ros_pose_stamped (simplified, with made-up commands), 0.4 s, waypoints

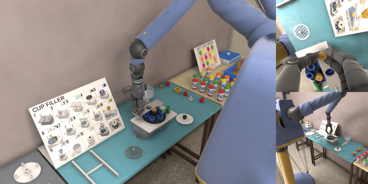R 682 -66 170, 0 0 -100, 91 -41 0, 13, tips 0 -20 176, 15 16 177, -15 16 178. Base. Camera -128 696 961, 62 -59 -52, -69 -72 -1
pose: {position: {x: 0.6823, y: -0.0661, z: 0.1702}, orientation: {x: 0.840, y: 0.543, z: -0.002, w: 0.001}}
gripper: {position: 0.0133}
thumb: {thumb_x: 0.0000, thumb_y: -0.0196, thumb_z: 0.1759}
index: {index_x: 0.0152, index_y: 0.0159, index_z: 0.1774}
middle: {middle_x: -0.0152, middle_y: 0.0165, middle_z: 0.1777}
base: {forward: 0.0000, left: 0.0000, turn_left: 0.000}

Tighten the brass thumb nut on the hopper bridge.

pose: {position: {x: 0.6831, y: -0.0661, z: 0.1696}, orientation: {x: 0.981, y: 0.193, z: -0.001, w: 0.002}}
gripper: {position: 0.0000}
thumb: {thumb_x: 0.0000, thumb_y: 0.0064, thumb_z: 0.1638}
index: {index_x: 0.0152, index_y: -0.0033, index_z: 0.1693}
middle: {middle_x: -0.0152, middle_y: -0.0037, middle_z: 0.1691}
